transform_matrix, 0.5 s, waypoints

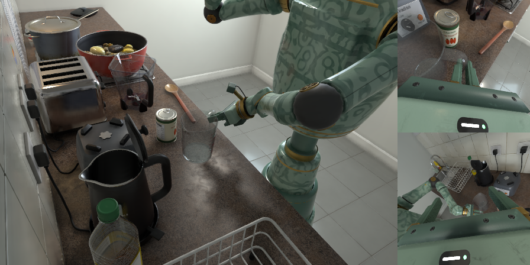R 344 -186 1443, 47 77 -43, 75 -61 -27, 110. L 368 -85 1024, 50 -63 -60, -80 -60 -5, 9. Camera 741 645 1588, -32 -72 -61, -93 36 6
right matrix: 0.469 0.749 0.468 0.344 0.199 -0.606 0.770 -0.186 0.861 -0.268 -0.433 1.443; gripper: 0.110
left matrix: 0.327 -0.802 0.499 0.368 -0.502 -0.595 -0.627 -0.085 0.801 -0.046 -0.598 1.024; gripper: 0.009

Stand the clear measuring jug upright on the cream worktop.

right matrix: 0.468 0.750 0.468 0.344 0.199 -0.606 0.770 -0.186 0.861 -0.267 -0.433 1.442
left matrix: 0.324 -0.802 0.502 0.367 -0.507 -0.595 -0.624 -0.085 0.799 -0.052 -0.599 1.009; gripper: 0.000
